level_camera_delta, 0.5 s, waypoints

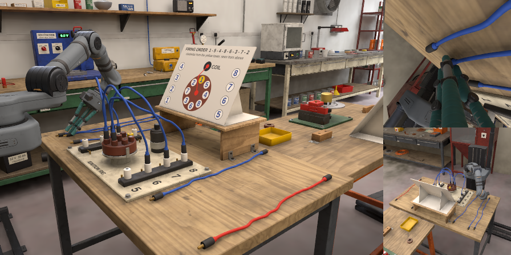R -539 414 1343, -56 71 -44, 55 71 45, 19. Base. Camera 446, 0 29 96, 100 1 0

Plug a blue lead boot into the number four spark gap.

R500465500500500500481 B500499500
